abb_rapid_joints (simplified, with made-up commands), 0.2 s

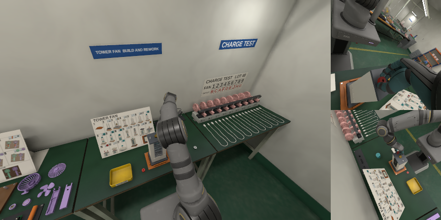R joints -13 37 -37 76 41 106 -149, 454 -16 258, 0 0 -100, -57 82 0, 13, tips 13 26 104, 21 51 105, 5 53 105. Torso joints 569. Base. Camera 21 127 776, 75 -29 -60, -36 -93 0
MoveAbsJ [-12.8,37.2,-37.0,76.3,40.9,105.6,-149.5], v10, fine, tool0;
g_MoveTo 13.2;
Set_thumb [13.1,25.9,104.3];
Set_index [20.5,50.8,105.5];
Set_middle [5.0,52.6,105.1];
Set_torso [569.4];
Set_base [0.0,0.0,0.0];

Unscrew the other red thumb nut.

MoveAbsJ [-13.0,36.6,-37.3,77.3,41.6,104.7,-148.1], v20, fine, tool0;
g_MoveTo 0.0;
Set_thumb [13.1,28.9,103.3];
Set_index [20.5,48.8,104.5];
Set_middle [5.0,50.6,104.1];
Set_base [0.1,0.2,0.0];
